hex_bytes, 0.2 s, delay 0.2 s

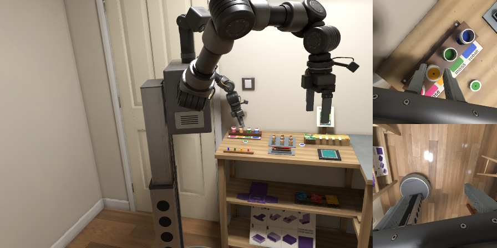R 365 277 835, 0 100 0, -5 0 -100, 110. L 329 682 1921, 28 96 6, 20 0 -98, 34. Base. Camera 1611, -3 32 95, 100 8 0

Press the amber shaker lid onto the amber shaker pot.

8008008008008008000007FB7FF816800800800DBA800800800
